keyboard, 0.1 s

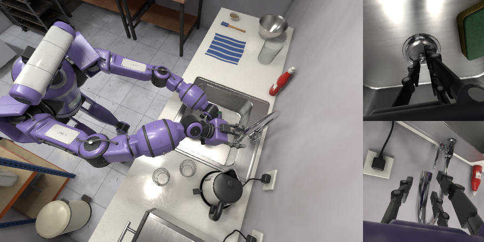R 263 696 233, 88 47 -3, 3 0 100, 51. L 247 1067 412, 30 95 -10, 32 0 95, 18. Camera 1844, 1 91 41, 100 -1 0

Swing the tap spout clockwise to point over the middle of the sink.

R> x32 L> r8 x6
